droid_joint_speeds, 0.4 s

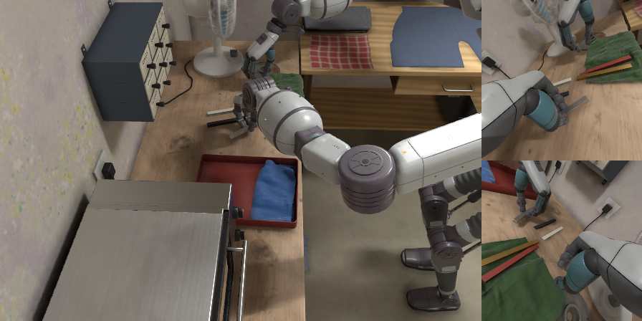R joints 88 62 -68 94 79 -49 -5, 788 -344 875, 2 1 -100, 83 56 2, 24, tips 21 36 153, 30 80 155, 6 80 155. L joints 105 24 -91 83 75 -47 8, 812 -91 857, -1 0 -100, -59 81 1, 9, tips 22 -42 153, 29 -71 154, 6 -70 155. Torso joints 436. Base. Camera 700 984 1855, 9 -67 -74, -100 -9 -4

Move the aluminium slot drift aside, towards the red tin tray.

[0.00, 0.00, 0.00, 0.00, 0.00, 0.00, 0.00, 0.80, 0.000, 0.000, 0.000, 0.000, 0.000, 0.000, 0.000, 0.000, 0.000, 0.01, 0.04, -0.02, -0.02, -0.42, -0.08, 0.76, 1.00, 0.000, 0.000, 0.000, 0.000, 0.000, 0.000, 0.000, 0.000, 0.000, 0.001, 0.000, 0.000, 0.000]
